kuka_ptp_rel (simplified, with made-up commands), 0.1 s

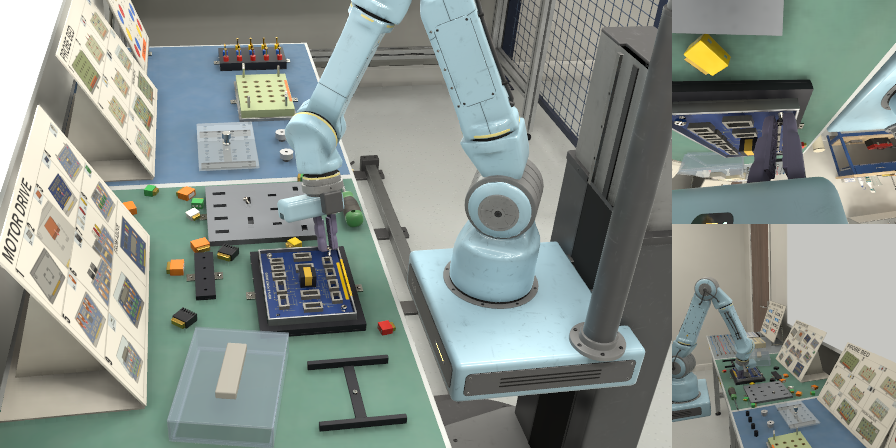R joints 28 18 14 140 11 41 -150, 347 -28 41, -10 32 -94, -97 -26 1, 8. Torso joints 420. Base. Camera 558 1150 852, -15 -83 -54, -99 16 4

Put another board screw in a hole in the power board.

PTP_REL {A1 -0.01, A2 0.09, A3 0.03, A4 0.09, A5 0.11, A6 -0.20, A7 0.01}
GRIP(0.0)
